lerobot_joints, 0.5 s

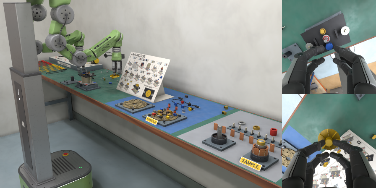R joints 4 -20 57 81 105 165 54, 439 -218 152, 0 1 -100, 67 74 0, 16, tips 19 -15 146, 18 16 146, -18 8 144, -18 -8 144. L joints -27 -56 78 87 53 -139 145, 313 81 138, 0 0 -100, -43 -90 0, 23, tips 19 20 147, 18 -20 146, -18 -19 146, -18 19 146. Torso joints 757. Base. Camera -681 -1910 641, 59 75 -30, 78 -62 -2
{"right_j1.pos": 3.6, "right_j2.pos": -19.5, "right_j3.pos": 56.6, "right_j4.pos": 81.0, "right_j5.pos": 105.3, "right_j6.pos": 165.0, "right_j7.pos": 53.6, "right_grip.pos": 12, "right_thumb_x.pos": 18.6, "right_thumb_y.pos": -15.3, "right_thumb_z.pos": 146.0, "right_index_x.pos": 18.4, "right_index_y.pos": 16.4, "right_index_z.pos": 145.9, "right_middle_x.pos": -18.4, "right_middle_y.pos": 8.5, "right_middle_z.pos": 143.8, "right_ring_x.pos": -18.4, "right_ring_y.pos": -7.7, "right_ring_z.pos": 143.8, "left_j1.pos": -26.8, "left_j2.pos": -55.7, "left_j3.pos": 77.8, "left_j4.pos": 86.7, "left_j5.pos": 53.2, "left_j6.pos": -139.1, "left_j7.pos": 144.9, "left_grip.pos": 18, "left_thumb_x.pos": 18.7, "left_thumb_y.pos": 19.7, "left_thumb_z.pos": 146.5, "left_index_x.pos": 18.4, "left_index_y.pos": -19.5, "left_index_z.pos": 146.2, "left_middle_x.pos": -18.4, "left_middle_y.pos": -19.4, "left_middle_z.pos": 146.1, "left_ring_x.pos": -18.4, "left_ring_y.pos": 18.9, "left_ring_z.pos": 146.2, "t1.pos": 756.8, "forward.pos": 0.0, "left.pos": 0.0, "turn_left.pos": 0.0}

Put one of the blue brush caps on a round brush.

{"right_j1.pos": 3.6, "right_j2.pos": -19.6, "right_j3.pos": 56.6, "right_j4.pos": 81.0, "right_j5.pos": 105.2, "right_j6.pos": 165.0, "right_j7.pos": 53.6, "right_grip.pos": 1, "right_thumb_x.pos": 18.6, "right_thumb_y.pos": -10.4, "right_thumb_z.pos": 144.1, "right_index_x.pos": 18.4, "right_index_y.pos": 9.3, "right_index_z.pos": 143.5, "right_middle_x.pos": -18.4, "right_middle_y.pos": 8.4, "right_middle_z.pos": 143.8, "right_ring_x.pos": -18.4, "right_ring_y.pos": -7.9, "right_ring_z.pos": 143.6, "left_j1.pos": -26.8, "left_j2.pos": -56.1, "left_j3.pos": 79.0, "left_j4.pos": 86.2, "left_j5.pos": 53.8, "left_j6.pos": -140.0, "left_j7.pos": 145.5, "left_grip.pos": 11, "left_thumb_x.pos": 18.7, "left_thumb_y.pos": 14.4, "left_thumb_z.pos": 146.5, "left_index_x.pos": 18.4, "left_index_y.pos": -15.5, "left_index_z.pos": 146.2, "left_middle_x.pos": -18.4, "left_middle_y.pos": -15.7, "left_middle_z.pos": 146.2, "left_ring_x.pos": -18.4, "left_ring_y.pos": 15.5, "left_ring_z.pos": 146.2, "t1.pos": 756.7, "forward.pos": 0.0, "left.pos": -0.2, "turn_left.pos": 0.0}
